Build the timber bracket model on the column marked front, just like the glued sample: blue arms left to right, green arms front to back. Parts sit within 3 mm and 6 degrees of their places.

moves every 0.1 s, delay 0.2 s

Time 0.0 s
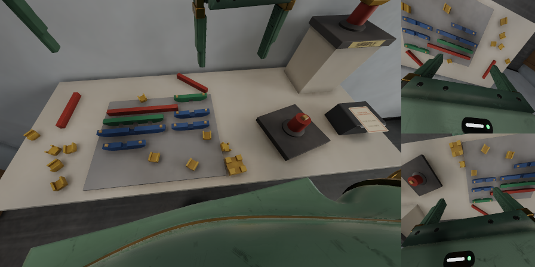C559 R512535316499600500402499478110e584490309 L417532314501600499402500478110e380492254 E487560

hold
E495490
E484465
L500499499 E472437
E464420
R500499499 E466425
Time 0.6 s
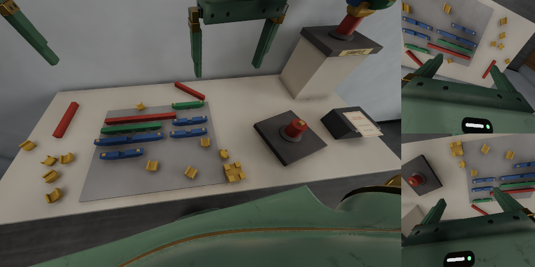C555 R509536315499600500403499474110e582491311 L414533309501600499403500474110e380493248 E485556

E477449
hold
hold
hold
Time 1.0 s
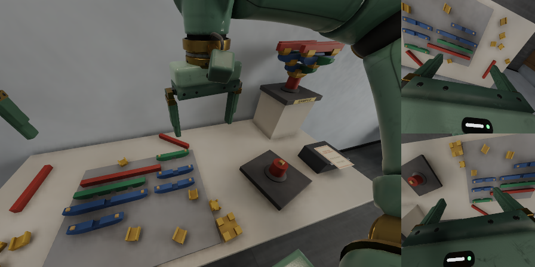C538 R498541310499600499408499462110e571496316 L405538293501600499408500462110e379498227 E478539

hold
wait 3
R501495499e501497499 L501494499e504489497
R501486498e501490497 L501486498e507478494
R501478498501500500500e501483495 L501478498e507475495
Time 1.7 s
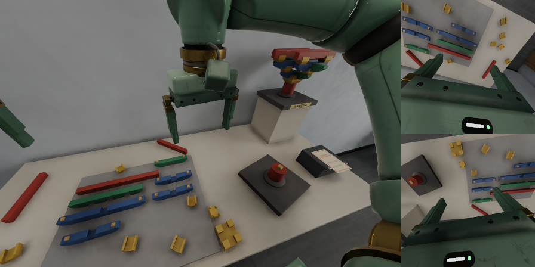C537 R498541310499600499408499461110e570496316 L405538292501600499408500461110e379498226 E477538

R501474498e500479494 L501473498501500500500e507474496
R500476499e501479494 L500475499e506476497
R500480500e501481495 L500480500e505479498
R500482501e501482496 L500483500e504480499
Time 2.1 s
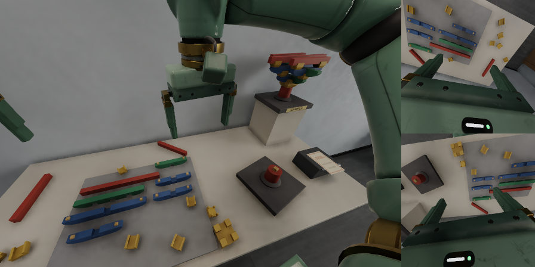C537 R497539312499600500408500461110e569496317 L404536294501600500408501461110e381495226 E477538

R500480500e501481496 L500481500e504479499
R500481500e501480496 L500481500e504479500
R500486500e501482497 L500486500e503481500
R500494501499500500500e500491499 L500494501499500500500
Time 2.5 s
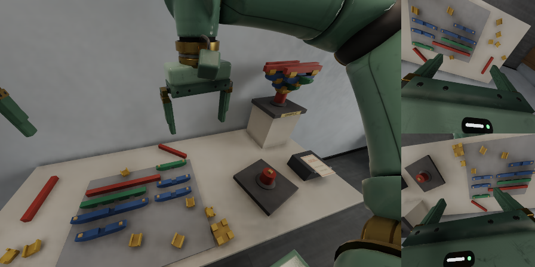C537 R495539316499600500408500461110e568497318 L403536297501600500408501461110e382494229 E477538

L499500501
hold
hold
hold
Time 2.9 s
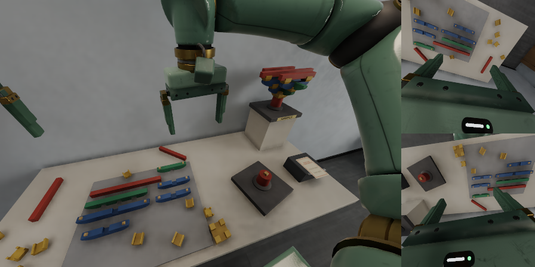C537 R494542318500600499408499461110e567498320 L402539300501600499408500461110e382495231 E477538

R502506496501502500464
R503515495500506500500
R505523493500511500500
R507529491500515500500
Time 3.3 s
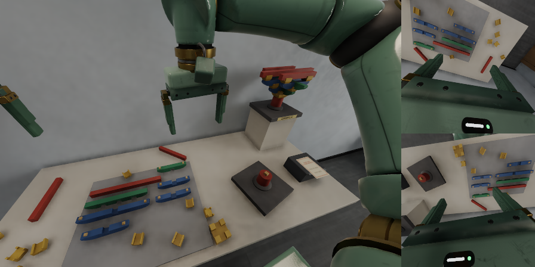C537 R495543318500600500407500462092e567498320 L401538300501600499408500461110e382495231 E477538

R508532490500517501500
R509533490500518501500
R508534489500518500500
R508534489500518500500
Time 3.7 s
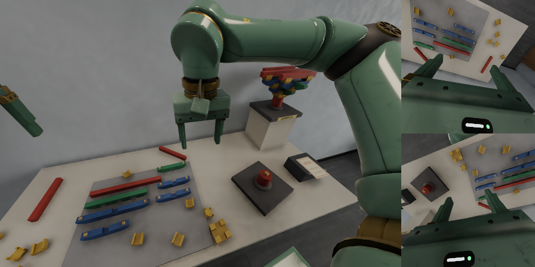C537 R497555314499600500402499483074e570506323 L402538300501600499408501461110e382495231 E477538

R508533489501517500500
R508533489500517500500
R508533490500518500500
R508533490500518500500
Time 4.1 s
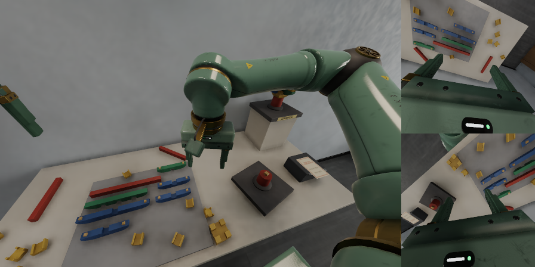C537 R501570310499600500400499510074e573514325 L402538300501600499408501461110e382495231 E477538

R508533489500518500500
R508533489500518500500
R509533489500518501500
R508533490500518501500
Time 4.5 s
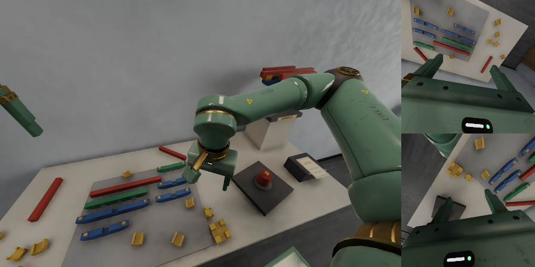C537 R504585305500600500407500537074e574524328 L402538300501600499408501461110e382495231 E477538

R508533490500517500500
R508533489501517500500
R508533489501518500500
R508533489500518500500
